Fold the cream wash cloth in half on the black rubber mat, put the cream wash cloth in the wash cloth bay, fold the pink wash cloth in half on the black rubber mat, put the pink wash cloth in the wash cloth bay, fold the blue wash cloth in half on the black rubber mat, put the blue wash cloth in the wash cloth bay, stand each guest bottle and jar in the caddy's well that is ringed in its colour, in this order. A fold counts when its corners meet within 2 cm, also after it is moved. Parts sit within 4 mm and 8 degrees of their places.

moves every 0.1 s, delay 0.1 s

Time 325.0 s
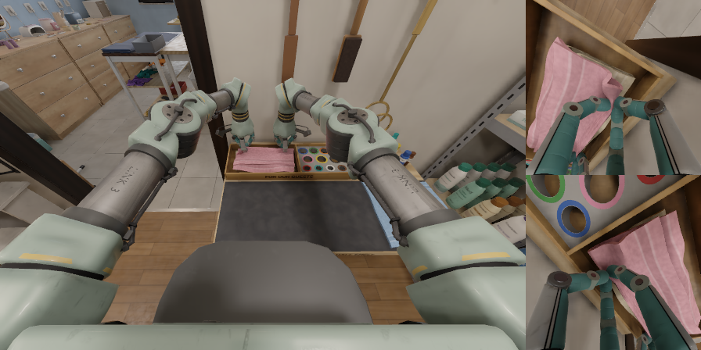C549 R522621397500600507414504450011t500484639i509492647m492491646e547554326 L482621397500600508413496550002t500508643i505491643m492502641e457551326 E500549

R501505499 L499505499502500500500
R502503498 L499503498
R501501497501500500500
hold
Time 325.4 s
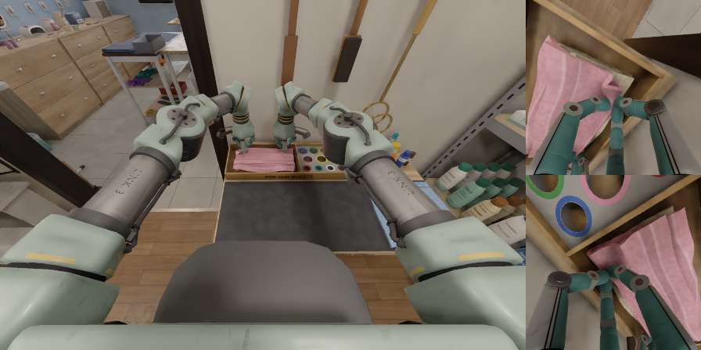C548 R522623398500600509414505450011t500484639i509492647m492491646e545555326 L482623398500600509413496550002t500508643i505491643m492502641e458553326 E500549

hold
hold
hold
Rt500505499i462490468m537491470 Lt500483489i478518481m522509484
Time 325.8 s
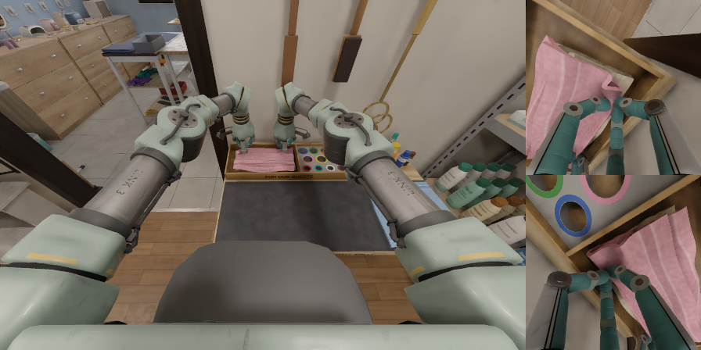C548 R522623398500600509414505450011t500484639i509492647m492491646e546555326 L482623398500600510413495550002t500508643i505491643m492502641e458553326 E500549

Rt500500503i480500486m518501487 Lt500496496i492510493m509501495
R501498497t500493506i504513497m494514498 Lt500511502i509500502m492492504
Rt500490507i513518499m485519500 Lt500516504i516496504m485488506
Rt500488507i514519499m484521500 L499498496t500517504i518496504m483485506
R500498495t500493504m487515502 Lt500510502m489487504
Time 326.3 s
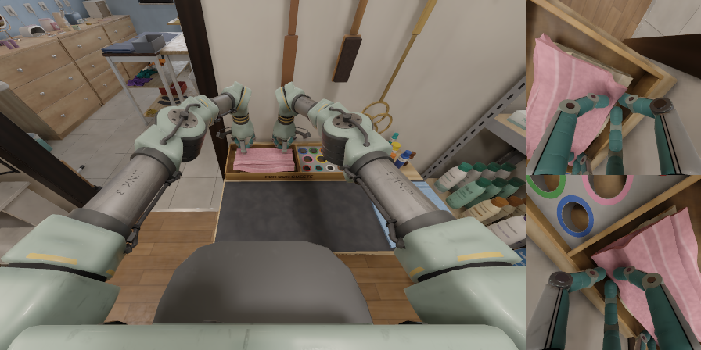C548 R522623399500600509414505450025t500476646i517507645m482508646e545555326 L481623398500600510413495550026t500523646i517489646m481493646e458553326 E500549

Rt500499501i508509501m495506501 Lt500503500i506498501m497494501
Ri505506501m500500501 Lt500499500m501498500
hold
Ri502502501m501498500 L499498496t500499500
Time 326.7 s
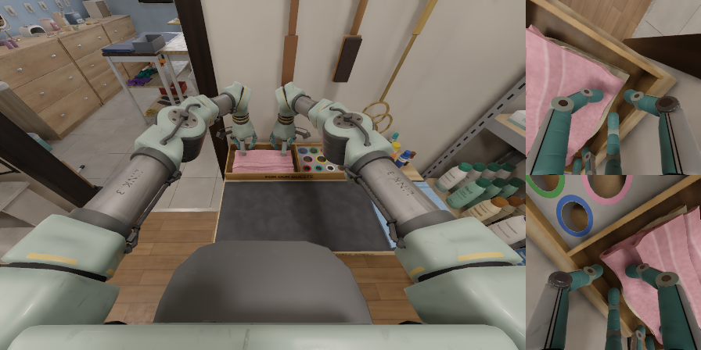C548 R522623399500600509414505450037t500474647i524516646m478514647e545555326 L482623398500600510413495550035t500525647i523488646m478487647e458553326 E500549

R500498496i501500501 Li500499501
R500497497 L499498497
R500497497501500500500i500499501 L500497496501500500500
R501496496i499498501 L500496496
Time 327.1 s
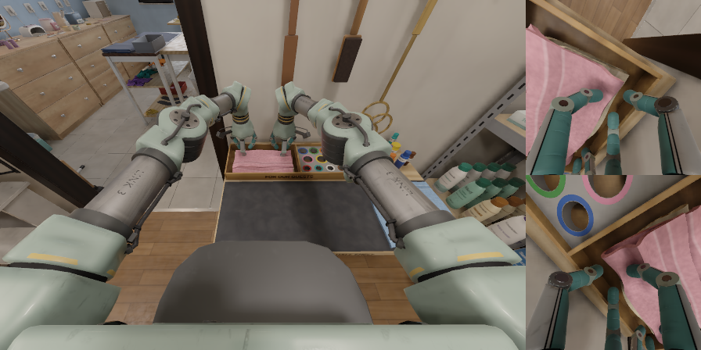C548 R522623399500600509414505450037t500475647i525516647m478513647e544555326 L481623399500600510413495550035t500525647i523487647m478487647e459553326 E500549

R501496496 L500495496
R501494496i498498500 L499494497i499500500
R501494496i498498500 L499493497
R501491496 L499491496501500500500i499500499
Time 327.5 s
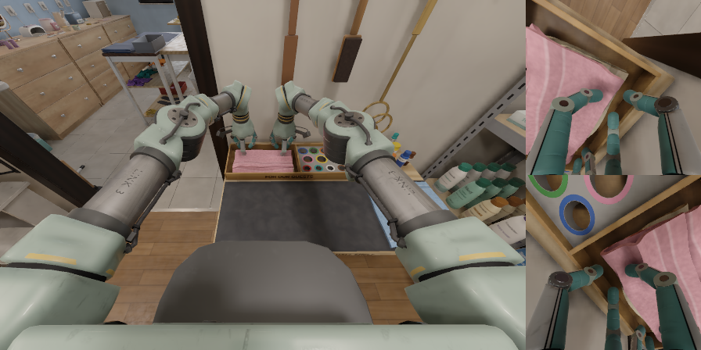C548 R522622399500599510414506450036t500475647i523514647m478513647e546554326 L482622399500599510413495550035t500525647i522487647m478487647e458552326 E500549

R501492496501500500500 L499492495
R501493496 L499493495
hold
hold
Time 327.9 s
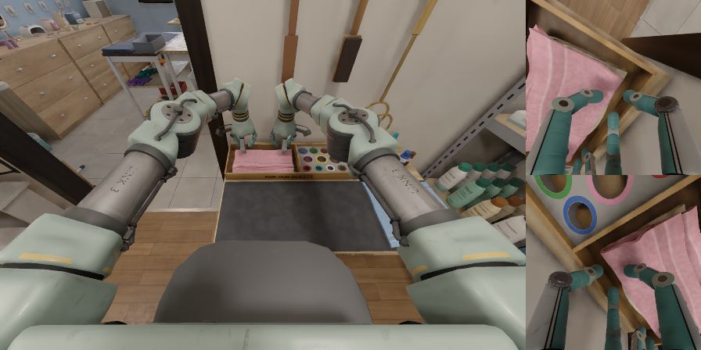C549 R522620399501599511414506450035t500475647i522513647m478513647e548553326 L482620399500599511413495550034t500525647i522487646m478487647e456550326 E500549

hold
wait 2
R500496495 L499497495
R500495494499499500500 L499495494499501500500
R501492493499498500500 L499492493499502500500
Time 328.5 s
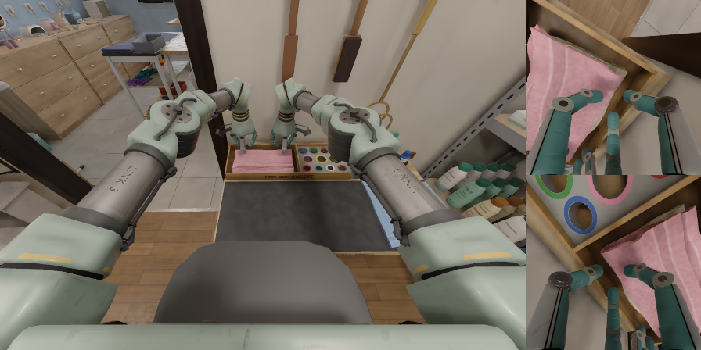C549 R522620399500599511414506450035t500475647i522513647m478513647e548552327 L482619399500599511413495550034t500525647i522487646m478487647e456549327 E500549

R500491492498496500500 L499491492499504500500t500501500i501500500
R501489491499495500500 L499489492499505501500
R500489490498494499500 L499488491498506501500
R501488490498493499500 L499488490498507501500
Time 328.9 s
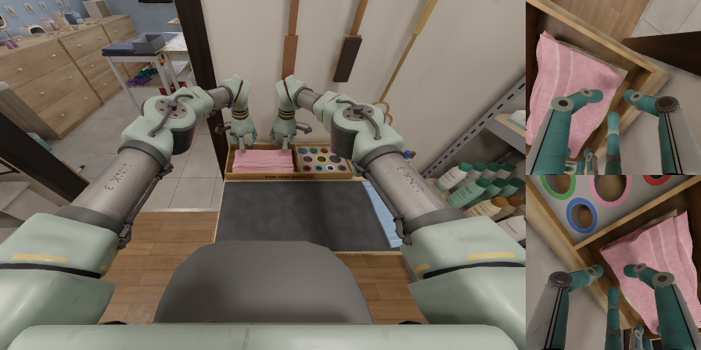C549 R522617397500600509416505446035t500475647i522513647m478513647e550550327 L481617397500600509416495554035t500526647i522487646m478487647e454547327 E500549

R501488489498492499500t500499500i501500500m499501500 L500488489498508501500m499500500
R501489489499490500500 L499489488499510500500
R500490488499489500500 L499490488499511500500
R501492487499487500500 L499491487499513500500
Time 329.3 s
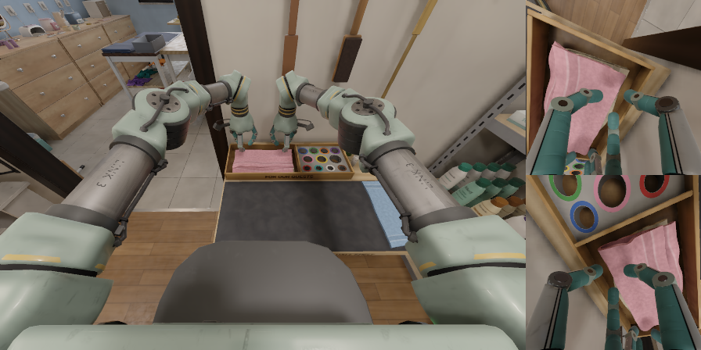C549 R522614395500600507422505438036t500474647i523513647m477513647e554547327 L481614395500600508422496562036t500526647i522487646m477487647e451543327 E500549

R500492487499485499500i501501499 L500492487499515501500t500501500i501499500
R501492486499483499500 L500492486499517501500
R501492486499482499500 L500493486499518501500
R501493485499480499500 L500494485499520501500
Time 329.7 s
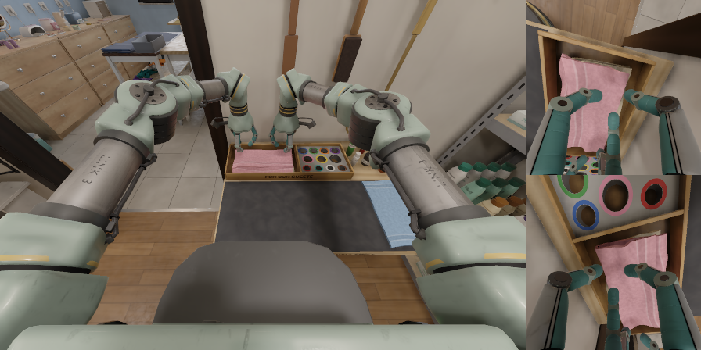C549 R522612391500600506434505425037t500474647i523513646m477513647e559545327 L482612391501600506434496575037t500527647i523486646m477487647e446540326 E500549

R501493485499479499500t500499499m499500500 L500494486499521501500m499499500
R501494485499478499500 L500494486499522501500
R501495486499477499500t500499500 L500494485499522501500
R501496486499477499500 L500495485499523501500
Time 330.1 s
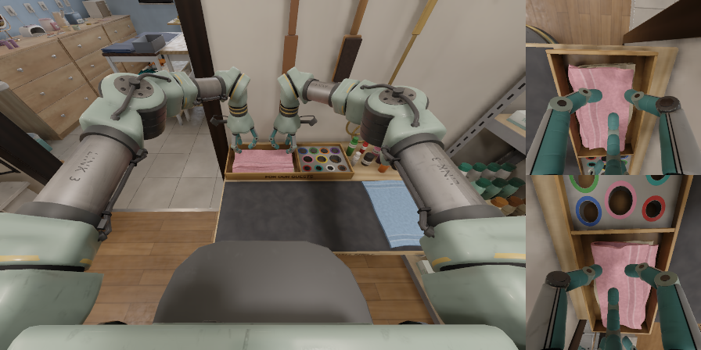C548 R523611387500600505453504412038t500473646i524514646m476513647e563542326 L482610387501600505453496588038t500527647i523486646m476486647e442537326 E500549

R501496486499477499500 L500495486499523501500t500501500i501500500
R501496486499478499500 L500496487500523501500
R501496487499478499500 L500497487500522501500
R500497488499479499500 L500498488500521501500
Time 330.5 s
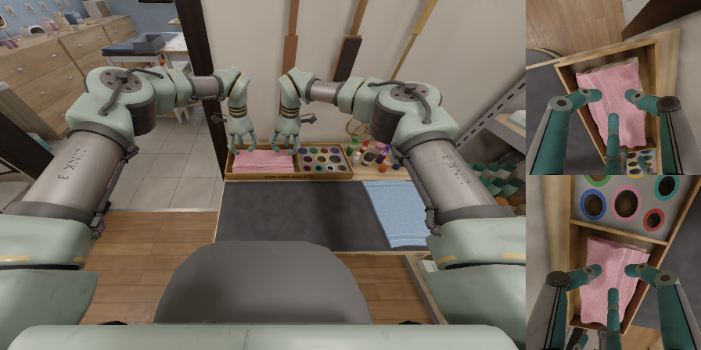C548 R523610383500600504476504403039t500472647i524514646m476513647e567540326 L482609383501600505476496597039t500528647i524486646m476486647e439535325 E500549

R500498489500481499500 L501498489499519501500
R500498490500483499500 L500498490499517501500
R501498492500486499500 L500498492500514501500
R501498494 L500498494500509501500
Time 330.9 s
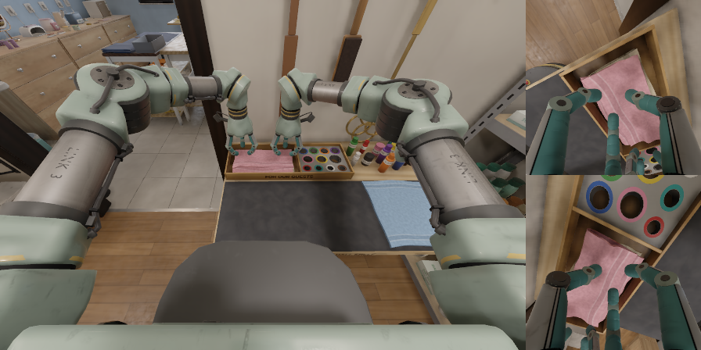C548 R523609381500600504496504400039t500472647i524514646m476513647e569539325 L482609381501600504495496600039t500528647i524486646m476486647e437534325 E500549

hold
R500499497500498500500
L500499498
hold
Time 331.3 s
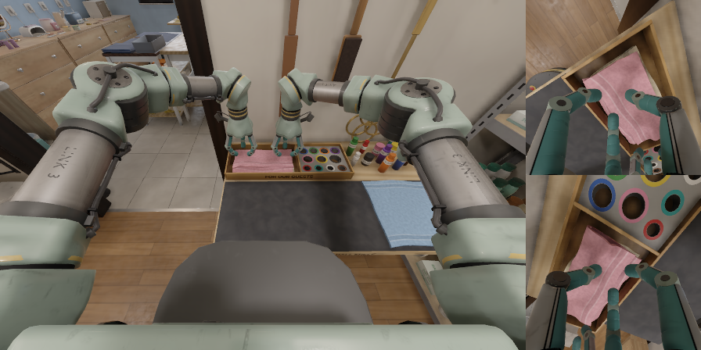C548 R523609380500600504500504400039t500472647i524514646m476513647e569539325 L482609380500600504499496600039t500528647i524486646m476486647e437533325 E500549

hold
R500498499
R500498499500501500500t500498500i502501500m499501500 Lt500501500i501499500m499499500
R500498497501504500500 L500499496501496500500
R500499494501507500500t500497500i503502500m497502500 L500499493502492500500t500503500i502499500m498499500
R500499491502511501500 L500499490503487499500t500502500i502499500m498499500
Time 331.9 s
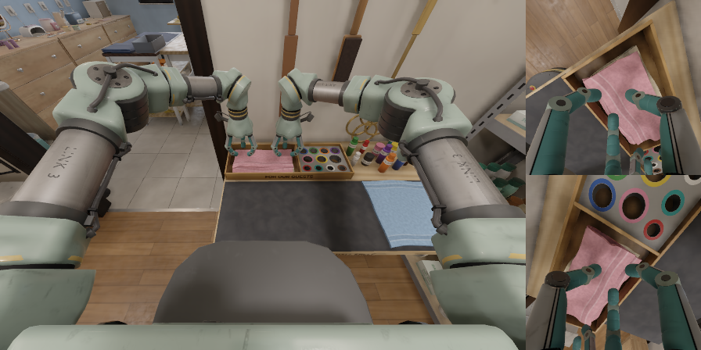C548 R523609380500600504498504400041t500471647i525514646m475514647e570539325 L482609380500600504498496600041t500529647i525486647m475486647e437533325 E500549

R499499489503514501500t500497500i503502500m497502500 L500499488503484499500t500503500i503498500m497498500
R499499488504517501500 L500499487504481499500
R499500488504518501500t500497500i503502500m497502500 L500499486504479499500t500503500i503498500m497498500
R500500487504519501500 L500500486505478499500t500503500m497499500
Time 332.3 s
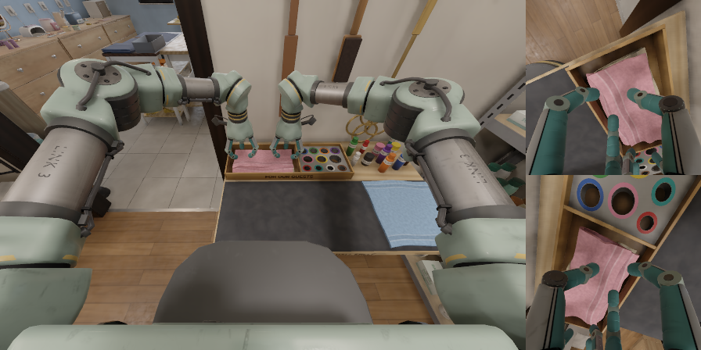C548 R523610377500600507483507402048t500468647i528516646m472516647e574539324 L482609377500600508480493598048t500532647i528484647m473484647e433531324 E500549

R500501487504520501500t500496500i503502500m497502500 L501500485504477499500t500504500i503498500m497499500
R499501486504520501500 L500501484504476500500m497499500
R499502487504521501500t500496500i503502500m497502500 L501502484504476500500t500503500i503498500m497498500e499496499
R499503487504520501500 L500503484505477500500t500503500e499496499
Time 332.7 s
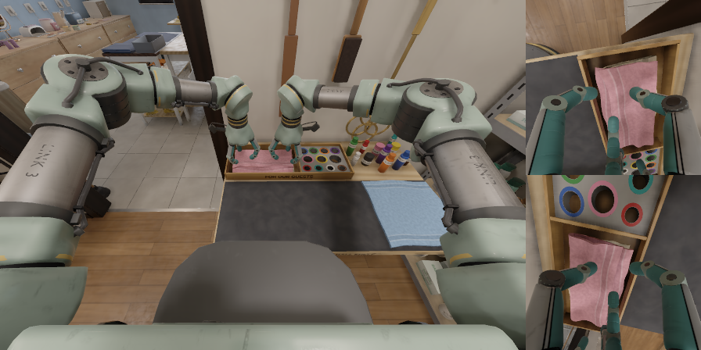C548 R523610374501599511463511408055t500464647i531518646m469518647e577539324 L482610373498599512457488589055t500536647i531482647m469483647e430530323 E500549

R499503487504519501500t500497500i503501500m497502500 L500503486505478499500t500503500i503498500m497498500e498497499
R500504488503517501500i502501500 L500504487504480499500
R499504489503516501500t500498500i502501500m498501500 L500504488503481499500t500502500i503499500m498499500
R499505490502514501500 L500505489503484499500i502499500
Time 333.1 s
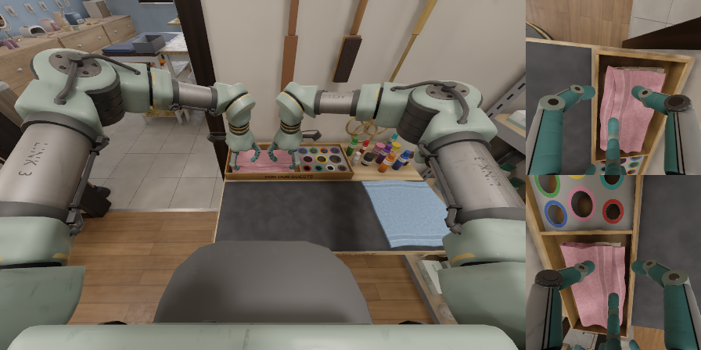C548 R523612370503599515445514418062t500461647i534519646m467520647e579540323 L482611369495599516437485576061t500539647i533480647m466481647e429528323 E500549

R499506492502511501500 L500505491503487500500
R500506493502508501500 L500506493502491500500
R500507495501506500500 L500506495501494500500
R500508497 L500508497
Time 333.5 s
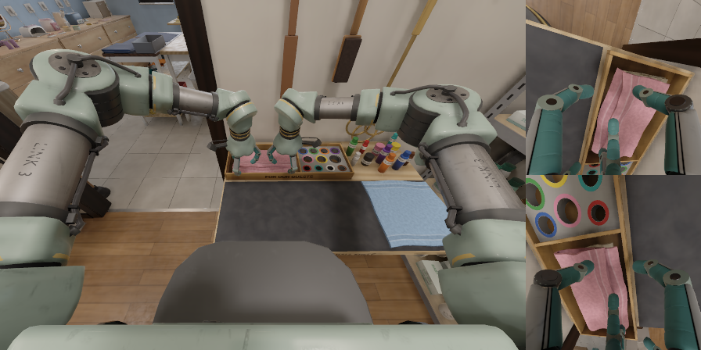C548 R522614368504599517435515426063t500460647i534520646m466520647e580541323 L482613366493598518427483566064t500540647i535480647m466480647e429529323 E500549

R500510498 L500510498500498500500
R500512499 L500513499
R500513499 L500514499
R500514499 L500514499
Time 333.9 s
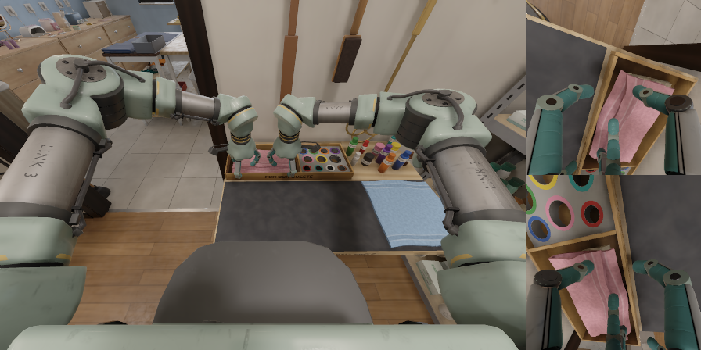C548 R522617368504599517433515427063t500460647i534520646m466520647e580544324 L482617366493598518425483564064t500540647i535480647m466480647e430532324 E500549

R500513499 L500513499
R500511499 L500512499
R500510499 L500510499
R500509499 L500509499
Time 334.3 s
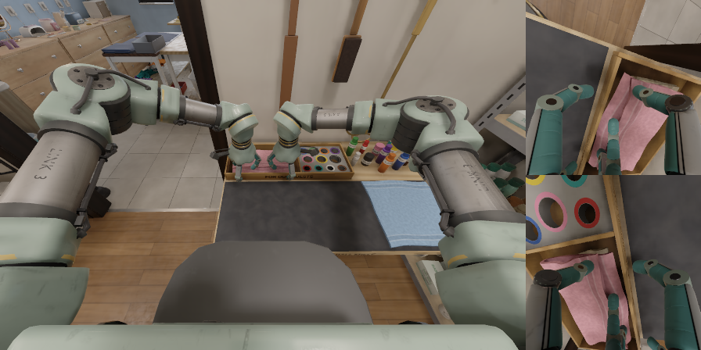C548 R522622368504599517433515427063t500460647i534520646m466520647e579547324 L482622366493598518425483564064t500540647i535480647m466480647e430535324 E500549

R500508499 L500507499
R500507499 L500507498
R500506499 L500506498
R500505499 L500505498
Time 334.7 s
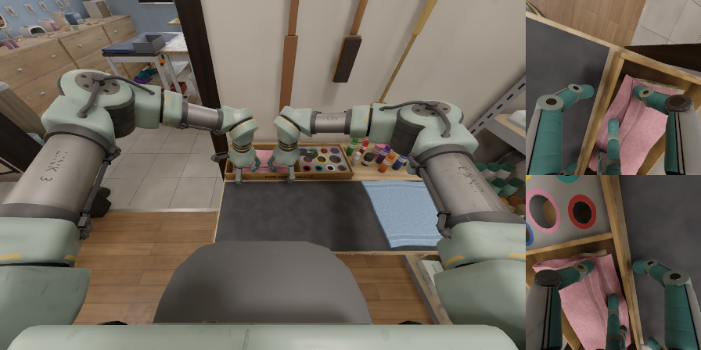C548 R522625368504599517433515427063t500460647i534520646m466520647e579548324 L482624366493598518425483564064t500540647i535480647m466480647e430536325 E500549

R500504499 L500504499t500501500
Rm499500500
hold
hold
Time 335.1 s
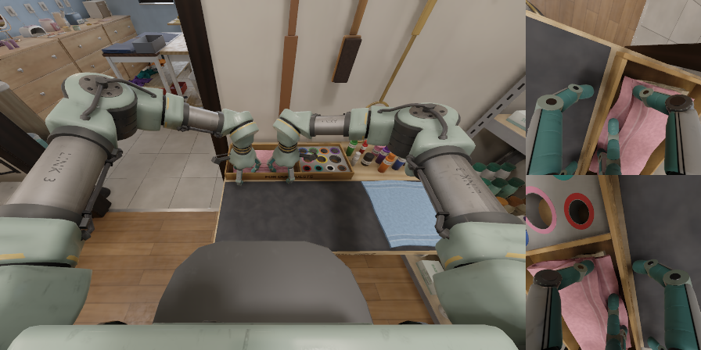C548 R523626368504598517433515427064t500460647i534520646m465520647e579549324 L482626366493598518425483564064t500540647i535480647m466480647e430537325 E500549

hold
Rt500500499
hold
Rm499501499
R499500499
hold
R498500498499503499500 L500500499499499500500
R498500497499506499500t500500501 L500500498499497499500
R498500497499508500500m500501501 L500500498499496499500
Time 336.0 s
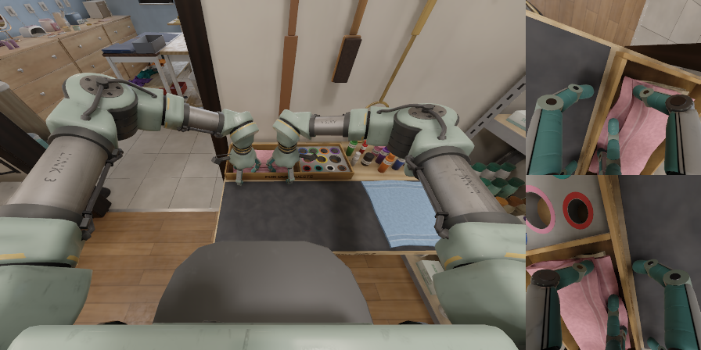C548 R522626368505599516432515428064t500460646i534520646m465520646e578549324 L482626366492598518425483564064t500540647i535480647m466480647e431537325 E500549

R499499497500509500500t500502500i496498499m503499500 L500500498499495499500t500501500
R499499496500509500500t500507499i491495498m508496499 L500500498499496499500
R498499496500509500500t500508498i490494498m509494498 L500500498499496499500
R498500496500509500500t500506499i494497499m506496499 L500500498499496499500
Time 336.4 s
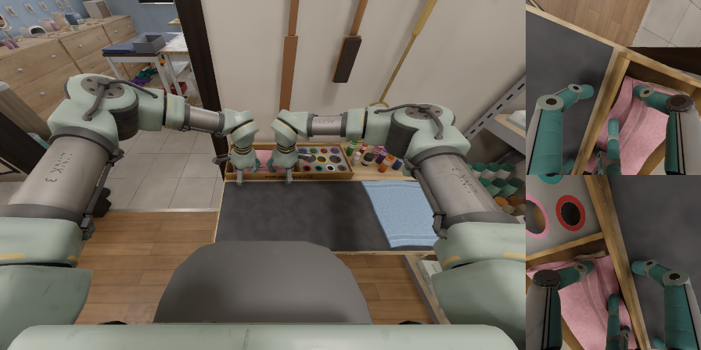C548 R522626367507599516426515435056t500462646i529517645m469519646e577550325 L483626366492598517422484561064t500541646i535480647m466480647e431538325 E500549

R498500497500509501500i498499500 L500500498499495499500
R498499497500509501500i500500501m500500501 L500500498499495499500
R498499497500509501500t500501501i501500501m499500501 L500500497499495499500
R498499497499510500500i501501501 L500500498500495500500
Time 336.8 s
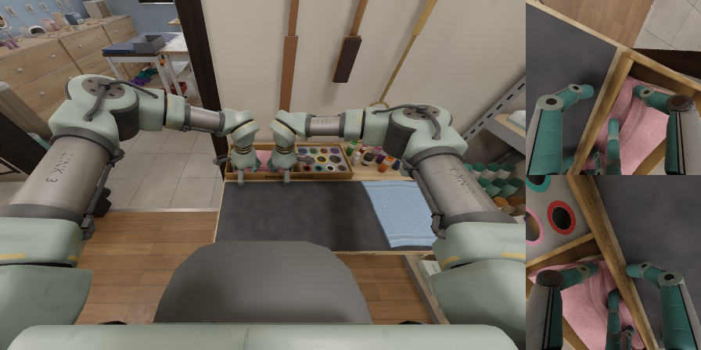C548 R521626366507599515420515442048t500466645i526515645m473516645e577550325 L483626366492598516419485557064t500541646i535480647m466480647e431538325 E500549

R498499497499510500500 L500499498500495500500
R498499496499509500500 L501499498500496500500
R498500497500508500500 L501499498500496499500
R499500497500506500500
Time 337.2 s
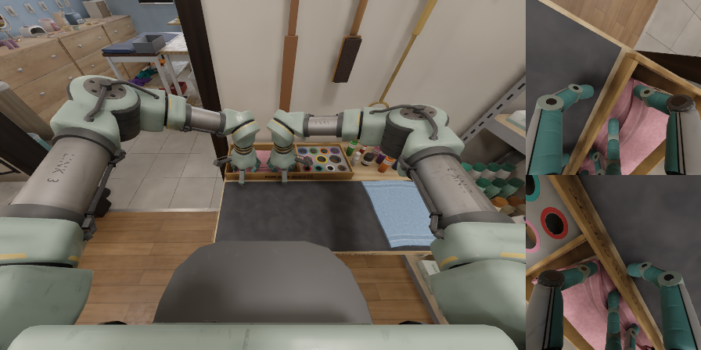C548 R521626366509599513414515450049t500465646i527516646m472516646e575550325 L483626365492599515417485553064t500541646i535480647m466480647e431538325 E500549

Rm499500501 Lt500499501
hold
Lt500499500
hold
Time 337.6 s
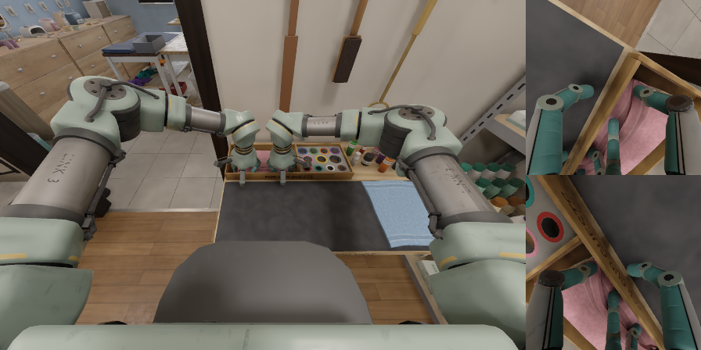C548 R520626365510599513412515454049t500465646i527516646m472516646e575551325 L483626365492599515416486552064t500540647i535480647m466480647e431538325 E500549

R500499499
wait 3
L499498499
R500498499 L499497499
R500497499 L500496499
R500496499 L500496499
R500495499 L500495499
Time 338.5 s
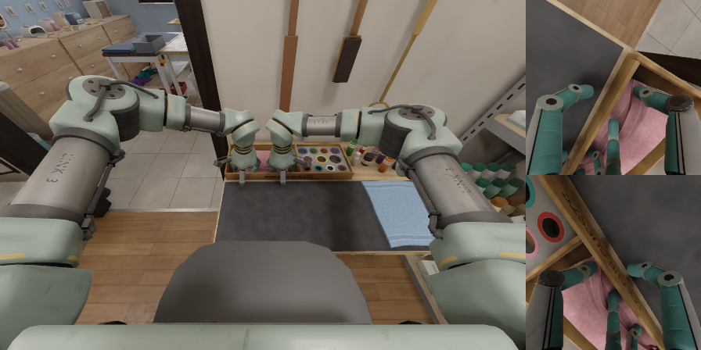C548 R520626365510599513412515454049t500466646i527516646m472516647e575550325 L483626365492599515416486552064t500540647i535480647m466480647e431538325 E500549

R500494499 L500494499
R500493499 L500493498t500501500
R500492499t500499500i502500501m499501500 L500491498m499499500
R500490499t500500501i502501501 L500490498
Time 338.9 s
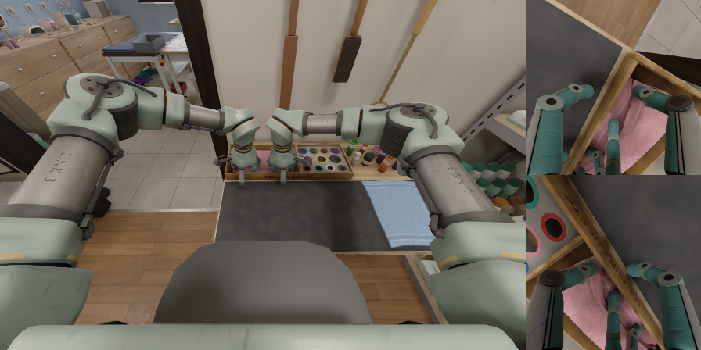C548 R520625365510599513412515454049t500466646i527516646m471516647e575549325 L483624365492599515415486552064t500540647i535480647m466480647e431537325 E500549

R500488499t500494500i508504501m494504500 L500488499
R501485499t500497500i505503500m497502500 L499485499
R501483499t500493500i507504500m494503500 L499483499t500501500i501499500m499499500
R502481499t500496500m496502500 L498481499
